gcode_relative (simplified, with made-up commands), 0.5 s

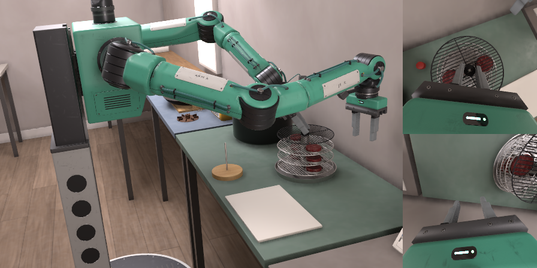R 747 -433 181, 0 0 -100, -31 95 0, 50. L 649 -247 157, 48 -30 -82, -54 -84 -1, 27. Base. Camera -40 -1515 677, 23 91 -34, 96 -28 -8

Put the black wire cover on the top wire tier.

T2 G91 G1 X-0.4 Y0.2 Z-4.5 A0.1 B-0.1 C0.0 S49.7
